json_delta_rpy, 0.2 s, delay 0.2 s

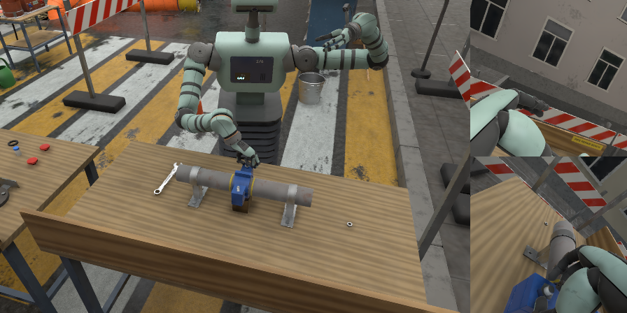R 553 -12 944, 1 3 -100, 51 86 3, 16, tips 14 20 90, 14 59 92, 5 37 62. L 376 229 1350, 10 -95 -28, -99 -8 -10, 81, tips 13 10 103, 18 -89 104, 3 -89 105. Base. Camera 1538 -37 1760, -79 -2 -61, -3 100 0

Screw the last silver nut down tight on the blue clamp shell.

{"right": {"position": {"x": 0.9, "y": -0.6, "z": 22.0}}}
